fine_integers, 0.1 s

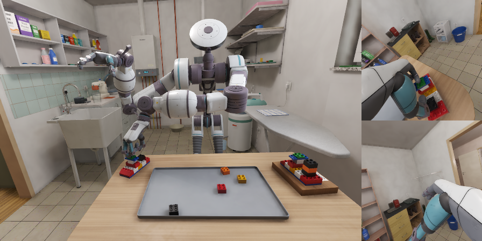R 566 -546 496, 82 20 -54, 45 -80 39, 119, tips 21 -14 152, 30 130 154, 6 130 155. L 638 -383 78, -6 2 -100, -93 36 6, 25, tips 24 -27 133, 25 -89 133, 9 -55 93. Camera 1380 -53 482, -95 -12 -29, -11 99 -5
56553,-54648,49607,24850,9334,14443,11900,2130,-1356,15192,2994,12958,15360,575,13027,15451,63813,-38278,7840,17615,-25617,-804,2465,2412,-2666,13339,2519,-8865,13291,889,-5478,9287

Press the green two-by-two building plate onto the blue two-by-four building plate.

56740,-54750,49495,24869,9331,14437,11900,2124,-1353,15192,2996,12954,15362,572,13023,15453,63813,-38170,6323,17593,-25539,-1051,2523,2424,-2676,13361,2482,-9019,13528,890,-5480,9300
